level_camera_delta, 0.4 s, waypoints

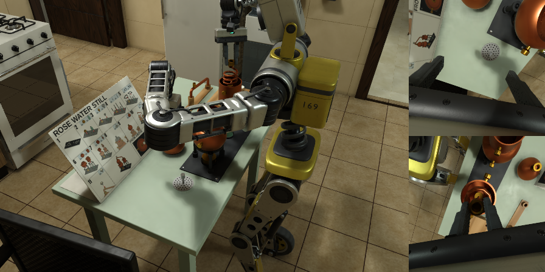R 98 591 1197, 4 97 -26, -99 0 -17, 25. L -135 713 960, 0 100 -1, 97 0 -26, 110. Base. Camera 945, 0 62 78, 100 0 0

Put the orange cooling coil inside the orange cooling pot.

R500509501500500500489 L500500500500500500501 B500500500
